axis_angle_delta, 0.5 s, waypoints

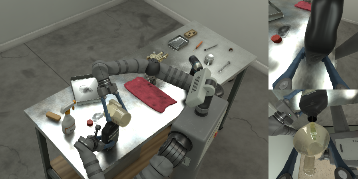R 391 184 294, -66 30 -69, -27 -95 -16, 95. L 434 200 54, -5 -76 -64, -100 6 0, 53. Camera -200 1141 1599, 33 -63 -70, -84 -53 8

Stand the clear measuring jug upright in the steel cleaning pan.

right position: 0.2 -0.1 0.2; rotation: 0.23 0.97 0.00 2.2; gripper: 8.5
left position: 0.0 0.0 0.1; rotation: -0.99 -0.10 0.07 0.2; gripper: 4.4
